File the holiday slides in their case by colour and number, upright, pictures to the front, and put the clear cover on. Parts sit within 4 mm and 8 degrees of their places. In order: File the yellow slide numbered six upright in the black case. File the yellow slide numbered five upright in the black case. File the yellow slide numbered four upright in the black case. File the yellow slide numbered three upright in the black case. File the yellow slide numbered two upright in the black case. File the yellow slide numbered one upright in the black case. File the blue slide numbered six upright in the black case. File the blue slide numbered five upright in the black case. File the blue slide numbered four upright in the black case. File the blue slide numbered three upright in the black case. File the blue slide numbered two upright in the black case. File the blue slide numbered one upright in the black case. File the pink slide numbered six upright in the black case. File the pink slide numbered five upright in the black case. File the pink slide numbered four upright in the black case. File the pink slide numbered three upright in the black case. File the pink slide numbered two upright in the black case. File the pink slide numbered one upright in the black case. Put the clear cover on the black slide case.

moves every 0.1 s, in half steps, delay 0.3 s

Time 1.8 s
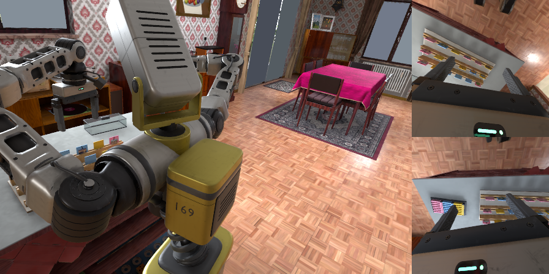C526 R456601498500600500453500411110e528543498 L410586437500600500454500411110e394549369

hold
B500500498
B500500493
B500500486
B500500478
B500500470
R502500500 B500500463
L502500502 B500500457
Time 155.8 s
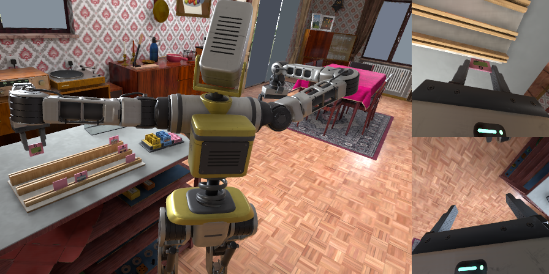C526 R588601542500600500402500482110e632543485 L349632470499600500432499427048e391566413

L580500579502502498500
L580500579504502497500
L582500579504504497500
L582500581
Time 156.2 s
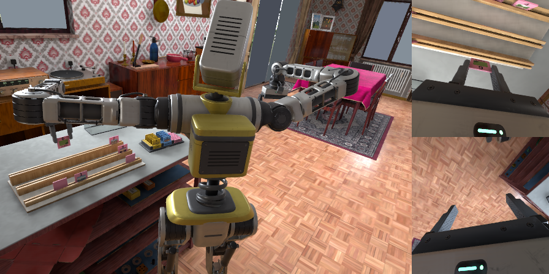C526 R588601542500600500402500482110e632543485 L367631488501600501431501428047e388568420

L582500581502502498500
L580500579502502498500
L580500579504502497500
L580500579504502497500
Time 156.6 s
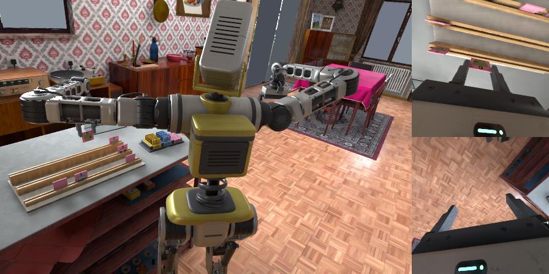C526 R588601542500600500402500482110e632543485 L387631507502600503430503429047e385573433

L582500579502502498500e513520591
L582500581502504498500
L581500581
L580500579504502497500
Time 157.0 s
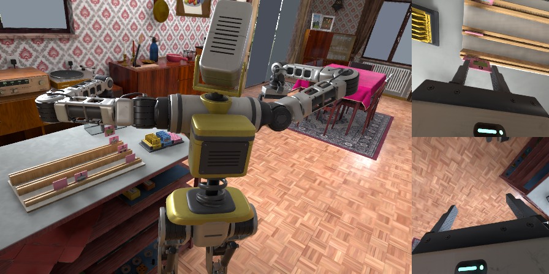C526 R588601542500600500402500482110e632543485 L405631524504600504429506430047e385580452

L582500579504502497500
L582500579504502497500
L582500579502502498500
L580500579502502498500
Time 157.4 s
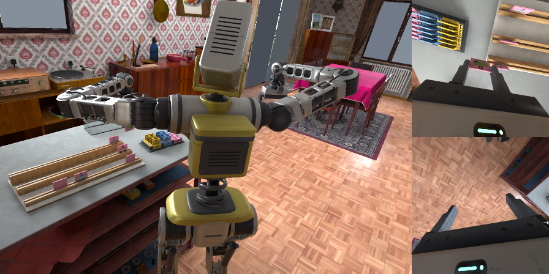C526 R588601542500600500402500482110e632543485 L422631541505600505427507432047e391584472

L580500579504502497500
L580504579504502497500e573494570
L582510579504502497500
L578524576
